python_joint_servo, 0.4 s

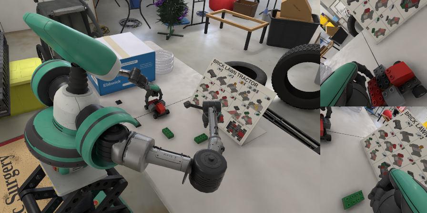R joints 94 63 -86 105 76 -51 14, 586 -202 843, 0 -1 -100, 85 52 -1, 0, tips 21 44 80, 17 47 124, 7 44 74, -10 40 66, -22 39 60. L joints 81 57 -81 115 44 -64 57, 559 160 793, 0 0 -100, -99 14 0, 46, tips 15 -5 124, 14 -88 125, 7 -44 64, -10 -43 56, -22 -42 51. Torso joints 172. Base. Camera -144 -707 1629, 52 60 -62, 76 -65 1
right.servo_j([1.643, 1.096, -1.503, 1.840, 1.328, -0.896, 0.247])
right.gripper.move(0.000)
right.move_thumb(0.021, 0.044, 0.080)
right.move_index(0.017, 0.047, 0.124)
right.move_middle(0.007, 0.044, 0.074)
right.move_ring(-0.010, 0.040, 0.066)
right.move_little(-0.022, 0.039, 0.060)
left.servo_j([1.410, 0.995, -1.406, 2.010, 0.775, -1.115, 1.003])
left.gripper.move(0.046)
left.move_thumb(0.015, -0.005, 0.124)
left.move_index(0.014, -0.088, 0.125)
left.move_middle(0.007, -0.044, 0.064)
left.move_ring(-0.010, -0.043, 0.056)
left.move_little(-0.022, -0.042, 0.051)
torso.move(0.172)
base.move(0.000, 0.000, 0.000)

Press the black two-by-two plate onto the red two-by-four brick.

right.servo_j([1.642, 1.095, -1.504, 1.839, 1.328, -0.895, 0.247])
right.move_index(0.017, 0.048, 0.125)
right.move_little(-0.022, 0.038, 0.060)
left.servo_j([1.439, 1.004, -1.378, 2.032, 0.820, -1.155, 0.986])
left.gripper.move(0.054)
left.move_thumb(0.015, 0.001, 0.124)
left.move_index(0.014, -0.094, 0.125)
left.move_middle(0.007, -0.043, 0.073)
left.move_ring(-0.010, -0.040, 0.065)
left.move_little(-0.021, -0.038, 0.057)
